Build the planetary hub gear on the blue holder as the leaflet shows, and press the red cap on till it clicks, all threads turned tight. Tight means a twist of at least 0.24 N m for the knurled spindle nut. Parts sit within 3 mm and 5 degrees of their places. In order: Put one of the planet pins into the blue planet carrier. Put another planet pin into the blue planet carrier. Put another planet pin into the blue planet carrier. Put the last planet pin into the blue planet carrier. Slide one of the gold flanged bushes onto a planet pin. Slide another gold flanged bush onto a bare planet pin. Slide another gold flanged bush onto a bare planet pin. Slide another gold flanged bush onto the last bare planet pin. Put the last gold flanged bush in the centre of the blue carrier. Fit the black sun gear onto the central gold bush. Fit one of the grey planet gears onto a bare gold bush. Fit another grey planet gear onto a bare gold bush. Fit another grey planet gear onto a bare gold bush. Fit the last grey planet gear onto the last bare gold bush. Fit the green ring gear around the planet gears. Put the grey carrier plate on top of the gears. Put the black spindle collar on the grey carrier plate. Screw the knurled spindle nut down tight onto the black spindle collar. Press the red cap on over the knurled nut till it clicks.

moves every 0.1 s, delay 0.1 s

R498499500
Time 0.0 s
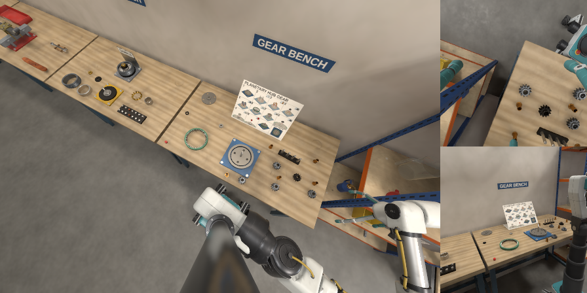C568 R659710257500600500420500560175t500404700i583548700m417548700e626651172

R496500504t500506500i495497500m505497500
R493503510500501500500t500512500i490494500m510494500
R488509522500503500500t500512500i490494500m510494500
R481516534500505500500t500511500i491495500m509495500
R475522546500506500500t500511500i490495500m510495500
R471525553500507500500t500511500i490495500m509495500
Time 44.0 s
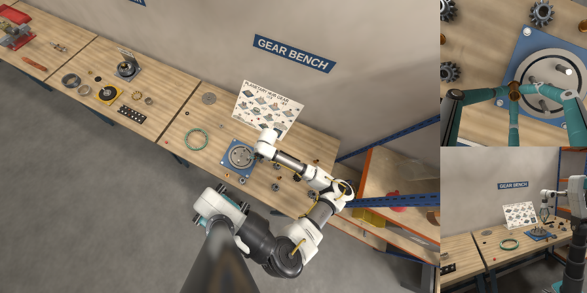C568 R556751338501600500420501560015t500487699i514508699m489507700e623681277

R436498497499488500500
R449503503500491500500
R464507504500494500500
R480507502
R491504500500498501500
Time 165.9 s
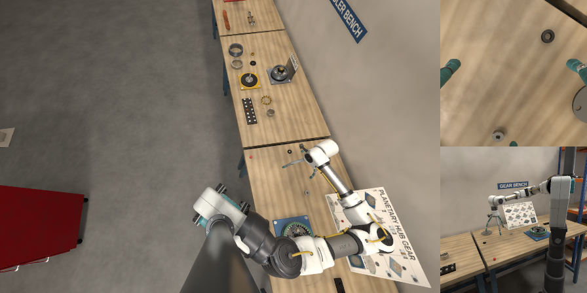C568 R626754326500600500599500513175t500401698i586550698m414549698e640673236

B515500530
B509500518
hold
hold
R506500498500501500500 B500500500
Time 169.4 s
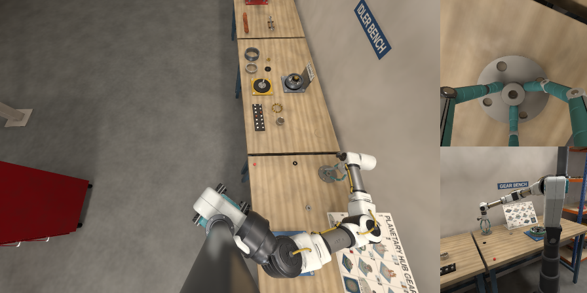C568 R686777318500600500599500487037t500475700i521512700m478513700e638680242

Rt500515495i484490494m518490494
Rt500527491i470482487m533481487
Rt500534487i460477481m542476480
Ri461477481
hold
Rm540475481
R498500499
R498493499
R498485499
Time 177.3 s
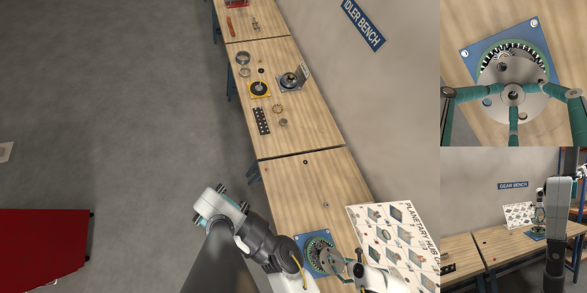C567 R643746200500600500574500433033t500477698i518511699m479512699e585633140

R499497501
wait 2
R499497502
R499497503
R499497504500499499500t499531489i464477482m542474478
R499497505
R499498504
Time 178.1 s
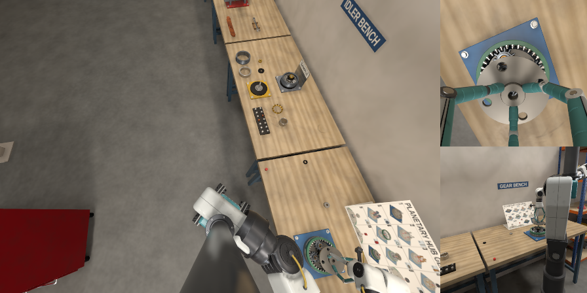C567 R644746201500600500574500433033t500477698i518511699m479512699e585633141

R498500503500499500500
R499502502
R499504501
R499504501
R499504501
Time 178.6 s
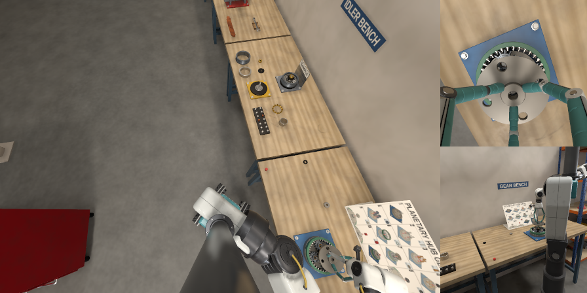C567 R644747202500600500575500434033t500477698i518511699m480512699e586633141

R499504501
R498505501
R498505501
R498505501
R499504501
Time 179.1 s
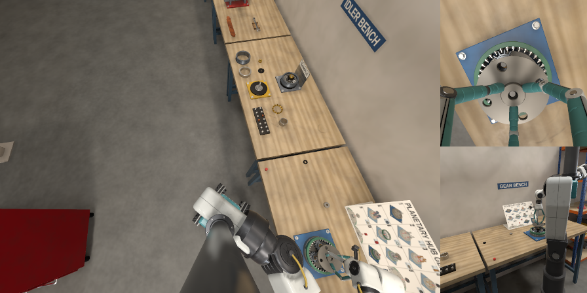C567 R644750202500600500575500434033t500477698i518511699m480512699e587634142

R499504501
R499504500
R498504500
R498504500t499531489i464477482m542473478
R499504501
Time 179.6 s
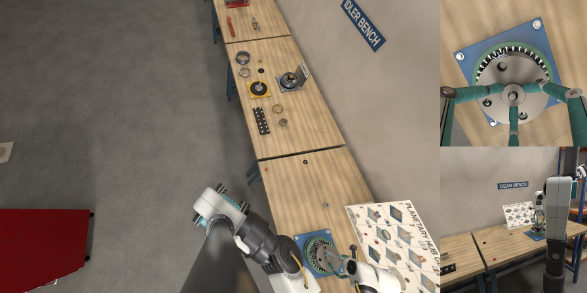C567 R643753202500600500575500434033t500477698i518511699m480512699e589634142

R499505501
R499505501t499531489
R499505501t499531489
R499504501t499531489e505506502
R499504501t499531489e505506502
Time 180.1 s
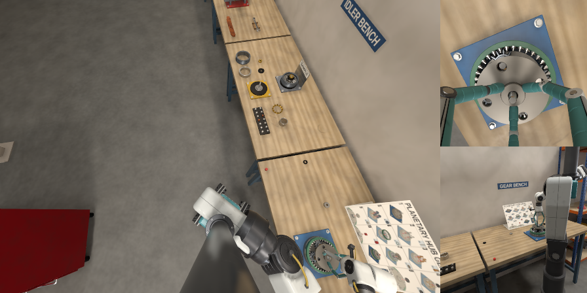C567 R644756202500600500575500434033t500477698i519511699m480512699e590635143

R499504501t499531489e504506502
R499505500t499531489i465478482m541473478
R499505501t499531489m542473478
R499504501t499531489
R499504501t499531489
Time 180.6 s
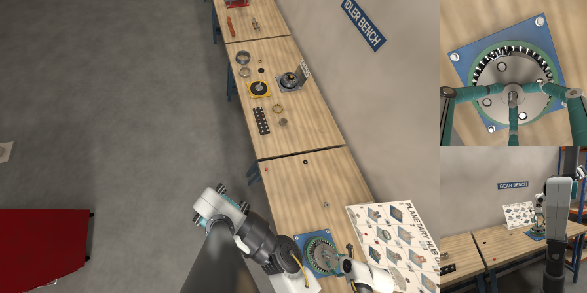C568 R644758201500600500575500434033t500477699i518511699m479512699e591636143

R499503501t499531489
Rt499531489
Rt499531489m541474478
R499497501t499531489m540474479
Rt499531489
Rt499531489i465478483
Rt499531489m542473478
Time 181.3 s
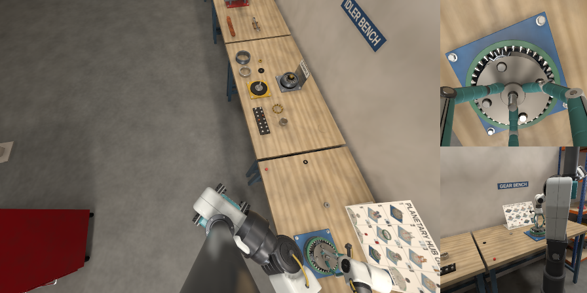C568 R644760202500600500575500434033t500477699i518511699m479512699e592636143

Rt499531489
Rt499531489m541474479
R499499501t499519494i478486491m526483489
R499498501499500500500t500503499i496498499m505497499
R498495501t500499500i501500500m499500500
R498489501t500499500i501501500m499501500
R498479501t500499500i501501500m499501500
R498466501t500498500i502501500m499501500
R499459501t500496500i505503500m497502500
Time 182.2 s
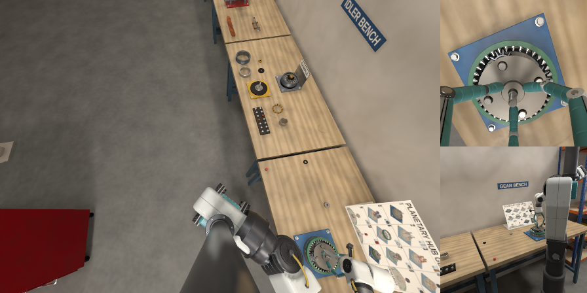C568 R644756202500600500575499434037t500475699i520512699m477513699e592635143

R499461501i505503500e485494494
R499469501t500497500m498501500
hold
R499491500t500499501
hold
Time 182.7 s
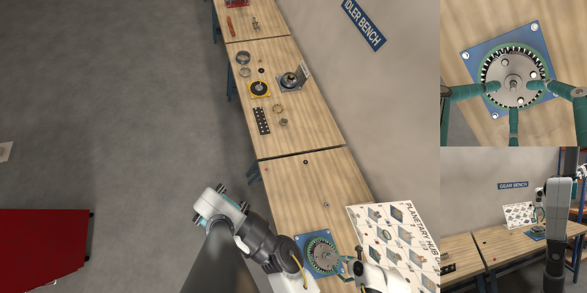C568 R644744202500600500575499434047t500470699i526515699m475515699e586632141

Ri501500500m499500500
hold
hold
hold
hold
R500499500
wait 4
Rt500493502i506503502m494504502
Rt500474504i522513505m477513505
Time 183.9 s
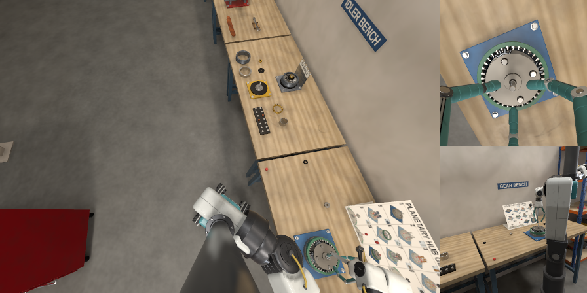C568 R644744201500600499575500434048t500469700i527515699m474515699e586632141

Rt500457503i542524503m458524503
Rt500447498i546527498m454527498
Rt500461495i534520495m466520495
Rt500480496
hold
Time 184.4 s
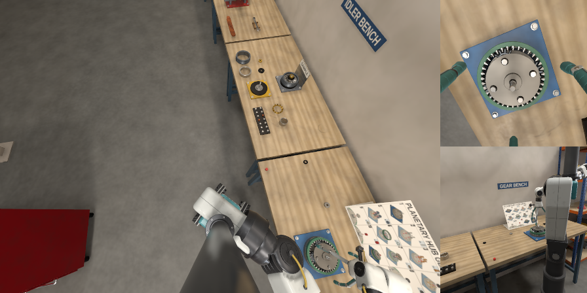C568 R644744201500600499575499434175t500406700i581547700m419547700e586632141

hold
R502501508500499500500t500502500i499499500m502499500
R506503517501497500500t500508500i494496500m507496500
R512507532501494500500t500512500i490494500m511494500
R517511545500491500500t500512500i490494500m510494500
R519514557500488500500t500512500i490494500m510494500e553525528
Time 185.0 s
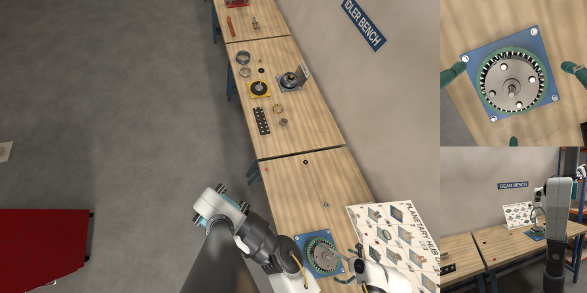C568 R646745205500600500577500436163t500412699i577544700m424544700e590633143

R520516564500486500500t500512500i490494500m510494500e556529533
R518517568500485500500t500512500i490495500m510494500e556531538
R515517569500484500500t500512500i490494500m510494500e553531541
R512517570500483500500t500512500i490494500m510494500
R509517571501483499500t500512500i490494500m510494500
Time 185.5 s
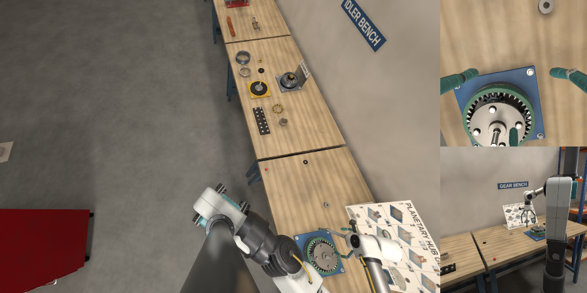C568 R653752229499600500587500451125t500432700i560535700m440534700e611644155

R506517571501482499500t500512500i490494500m510494500
R503517572501482499500t500512500i490494500m510494500
R499517572500482500500t500512500i490494500m510494500
R497517571500482500500t500512493i490494500m510494499
R495516571500482499500t500512482i489494491m511494489
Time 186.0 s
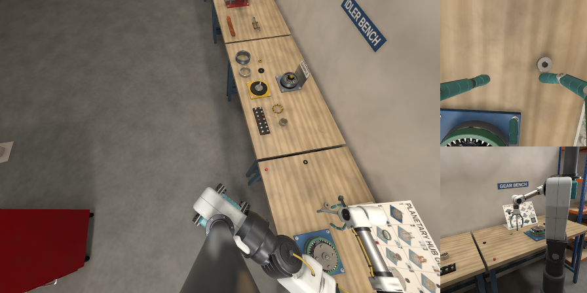C568 R656759257499600500596501474087t500452700i544525700m456525700e628656175

R494516571501482499500t500512471i489494481m511494479
R494516571501481499500t500511476i490494471m510494471
R494516571501482500500t500504487i492495477m507496479e517524562
R493516571500482500500t500503497i498499488m502499490e514521565
R493516571500482499500i501501501m498501501
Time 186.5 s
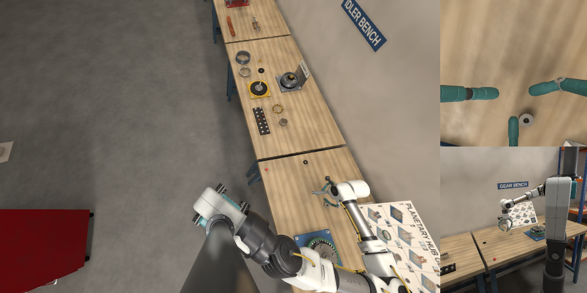C568 R655766285499600500600501498045t500471668i526514671m475514670e637668198

R493516571501482499500t500507498i496498498m504498498
R493516570501483499500t500501500i498499499m502499499
R494516571501484499500
R494516570501485499500t500497501
R494515568501486499500
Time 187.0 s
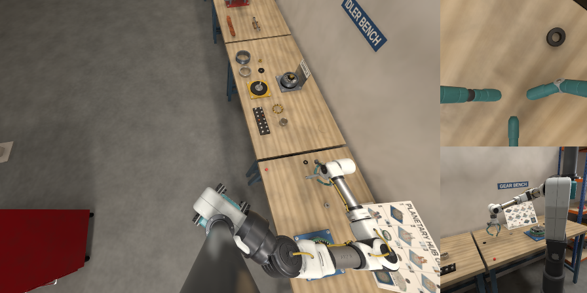C568 R653773312499600500597501522040t500474667i523513667m477513667e640676225

R494514563501487499500
R494511552501489499500e487510552
R495508539500492499500e489504542
R497504523e492503525
Re496502512
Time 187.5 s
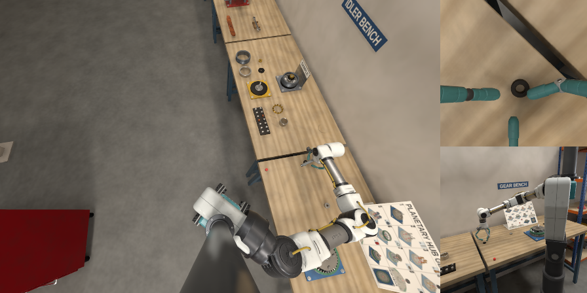C568 R651779335499600500592501538041t500473667i524514668m477513667e636681248

hold
R498499500501500500500
hold
hold
R498506499
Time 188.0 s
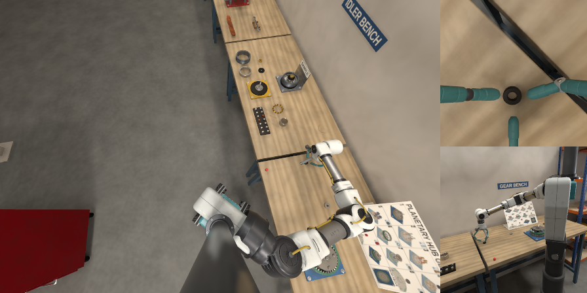C568 R651779338500600500592500540041t500473667i524514668m477513667e635681250

R498513498
R498519498
R498520498t500503500i497499500m502499500
R499515499t500505500i496498500m504498500
Rt500505500i496497500
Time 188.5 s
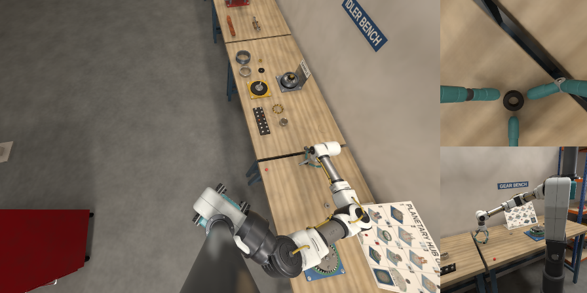C568 R651785338499600500592500540039t500475667i522513668m478513667e634685251

Rt500505500i496497500m504498500
Rt500504501i496497500m504498500
Rt500504501i496498500m504498500
Rt500499501i499500500m500499500
Rt500502499i497499498m503498498
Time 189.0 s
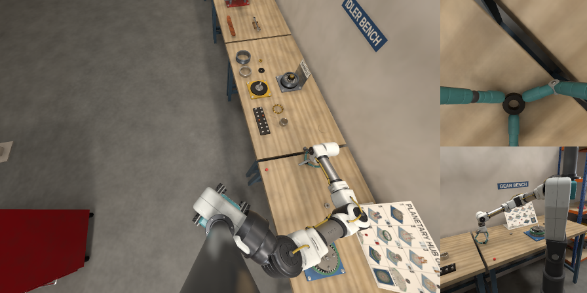C568 R651786338500600500592500540027t500480667i517510668m482511668e634685252

Rt500504497i494497496m506497496
Rt500506497i492496496m508496496
R499501499i493496497
R499499499
R499492497
R498483493499500499500
